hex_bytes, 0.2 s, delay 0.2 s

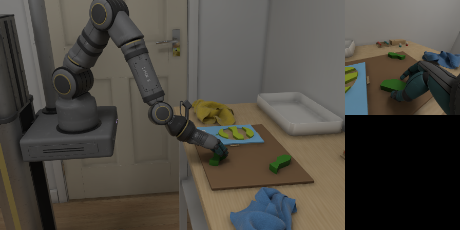R 132 455 835, 48 74 47, 70 0 -71, 23, tips 13 14 105, 13 63 106, 5 37 62. Base. Camera 490, 0 37 93, 100 1 0

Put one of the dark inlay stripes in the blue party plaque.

800800800800800800FFF7F48318008017C8801800800800800800800
